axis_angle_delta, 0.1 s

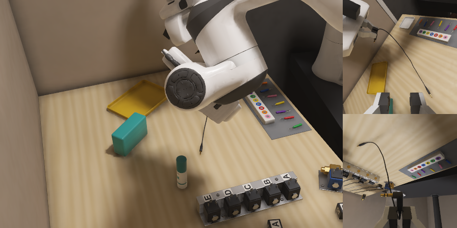R 554 -202 217, -33 43 -84, -65 -75 -13, 6. L 594 13 249, -28 -79 -55, -64 58 -51, 24. Camera 755 785 818, -8 -76 -64, -99 13 -4

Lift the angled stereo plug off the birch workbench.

right position: 0.0 0.0 0.0; rotation: 0.32 -0.42 0.85 14.2; gripper: 0.0
left position: 0.0 -1.8 -0.4; rotation: -0.68 -0.09 -0.72 5.5
